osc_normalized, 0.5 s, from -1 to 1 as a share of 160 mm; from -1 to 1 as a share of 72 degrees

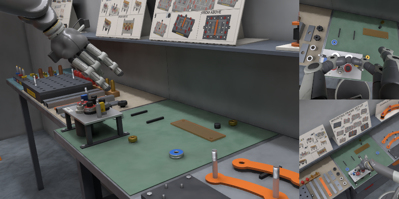R 568 9 191, 53 -20 -83, -27 -96 6, 12, tips 0 -20 158, 30 94 176, 0 15 160, -30 95 176. Base. Camera -132 -750 388, 76 60 -27, 60 -80 -9

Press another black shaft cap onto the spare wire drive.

[-0.071, 0.355, -0.283, 0.005, -0.001, -0.027, 1.00, 0.000, -0.006, 0.007, 0.000, 0.000, 0.000, 0.000, 0.012, 0.012, 0.000, 0.000, 0.000, 0.000, 0.000, 0.000]
